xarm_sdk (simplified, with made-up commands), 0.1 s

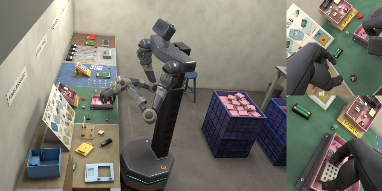R 409 -175 42, 0 0 -100, 95 -31 0, 42, tips 14 -2 124, 21 54 125, 4 54 125, -10 40 66, -21 38 62. L 432 1 163, 0 0 -100, -82 57 0, 18, tips 15 -24 124, 15 -70 126, 6 -43 74, -10 -40 66, -21 -39 59. Base. Camera 963 1493 1255, -40 -74 -53, -91 40 13
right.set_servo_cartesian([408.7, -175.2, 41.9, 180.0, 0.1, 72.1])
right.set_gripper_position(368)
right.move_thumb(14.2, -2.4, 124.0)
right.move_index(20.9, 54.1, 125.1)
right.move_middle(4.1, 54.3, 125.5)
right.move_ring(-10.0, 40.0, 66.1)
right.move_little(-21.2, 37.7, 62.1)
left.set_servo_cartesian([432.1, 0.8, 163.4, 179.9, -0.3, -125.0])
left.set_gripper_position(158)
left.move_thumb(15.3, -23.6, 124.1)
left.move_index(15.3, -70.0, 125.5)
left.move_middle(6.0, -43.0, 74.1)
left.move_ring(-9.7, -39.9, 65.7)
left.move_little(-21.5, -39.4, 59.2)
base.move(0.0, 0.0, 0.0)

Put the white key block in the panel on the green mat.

right.set_servo_cartesian([409.6, -176.5, 41.5, 180.0, 0.1, 72.1])
right.set_gripper_position(235)
right.move_thumb(14.2, 7.1, 124.7)
right.move_index(20.4, 48.0, 122.8)
right.move_middle(4.3, 49.4, 123.2)
right.move_ring(-10.3, 40.0, 66.0)
right.move_little(-21.4, 38.2, 61.9)
left.set_servo_cartesian([432.2, 0.5, 163.4, 179.9, -0.3, -125.0])
left.set_gripper_position(156)
left.move_thumb(15.4, -23.7, 124.1)
left.move_index(15.2, -69.6, 125.4)
left.move_middle(5.9, -43.1, 74.4)
left.move_ring(-9.7, -39.8, 65.7)
left.move_little(-21.3, -39.4, 59.2)
base.move(0.1, 0.1, 0.0)
